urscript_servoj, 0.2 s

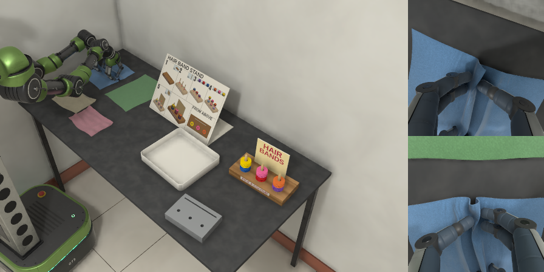R joints -21 49 49 -20 -65 -146, 749 8 794, -4 1 -100, -99 16 4, 9, tips 0 -12 141, 12 15 144, -12 14 144. L joints -8 44 59 -7 -65 -168, 765 137 794, -5 0 -100, 100 5 -5, 10, tips 0 10 141, 12 -14 144, -12 -20 145. Torso joints 490. Base. Camera -586 -1556 2214, 59 42 -69, 58 -82 0
servoj([-0.3745, 0.8524, 0.8508, -0.3496, -1.1395, -2.5495]) # right
rq_move(237) # right
set_thumb([0.000, -0.012, 0.141]) # right
set_index([0.012, 0.015, 0.144]) # right
set_middle([-0.012, 0.014, 0.144]) # right
servoj([-0.1404, 0.7624, 1.0216, -0.1307, -1.1418, -2.9343]) # left
rq_move(234) # left
set_thumb([0.000, 0.010, 0.141]) # left
set_index([0.012, -0.014, 0.144]) # left
set_middle([-0.012, -0.020, 0.145]) # left
set_torso([0.490])
set_base([0.000, 0.000, 0.0000])

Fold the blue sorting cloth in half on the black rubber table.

servoj([-0.3748, 0.8548, 0.8385, -0.3486, -1.1342, -2.5478]) # right
rq_move(227) # right
set_thumb([0.000, -0.015, 0.144]) # right
set_index([0.012, 0.017, 0.146]) # right
set_middle([-0.012, 0.016, 0.146]) # right
servoj([-0.1400, 0.7627, 1.0101, -0.1333, -1.1282, -2.9320]) # left
rq_move(226) # left
set_thumb([0.000, 0.015, 0.144]) # left
set_index([0.012, -0.016, 0.146]) # left
set_middle([-0.012, -0.016, 0.146]) # left
set_base([0.000, 0.000, -0.0001])
